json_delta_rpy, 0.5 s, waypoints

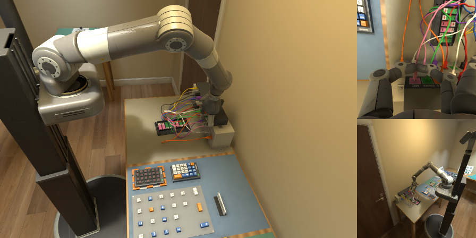R 640 -43 948, -8 10 -99, 16 98 9, 0, tips 0 -11 159, 30 126 156, 0 8 161, -30 126 155. Base. Camera 150 -727 1716, 33 66 -68, 92 -39 7

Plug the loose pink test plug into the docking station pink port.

{"arm": {"position": {"x": 5.0, "y": -0.8, "z": 2.8}, "rotation": {"roll": -1.5, "pitch": -4.4, "yaw": 0.8}, "thumb": {"thumb_x": 0.0, "thumb_y": 20.9, "thumb_z": -16.0}, "index": {"index_x": 0.0, "index_y": 0.3, "index_z": -0.3}, "middle": {"middle_x": 0.0, "middle_y": -33.0, "middle_z": -27.1}, "ring": {"ring_x": 0.0, "ring_y": 0.3, "ring_z": -0.3}}, "base": {"forward": 0.1, "left": 0.0, "turn_left": 0.0}}
